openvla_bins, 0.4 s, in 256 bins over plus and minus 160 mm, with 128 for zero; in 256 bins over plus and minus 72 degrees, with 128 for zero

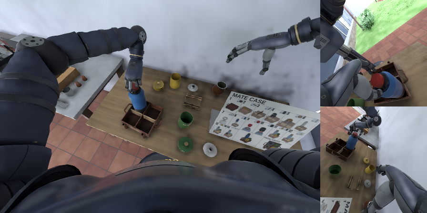R 353 -168 447, 0 50 87, -82 -50 29, 96, tips 15 -20 119, 22 113 120, 4 114 121, -12 115 117, -28 109 99. L -135 -110 562, -1 50 87, 26 -84 49, 54, tips 15 -12 125, 24 -81 125, 6 -81 125, -10 -41 64, -22 -40 57. Base. Head -5 60. Camera 706, 0 -50 -87

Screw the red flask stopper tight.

128 128 128 128 128 128 255 128 128 128 128 128 128 128 128 128 128 128 128 128 128 128 128 124 121 128 87 56 144 128 128 128 128 128 128 128 128 128 128 129 129 128 129 129 128 128 128 128 128
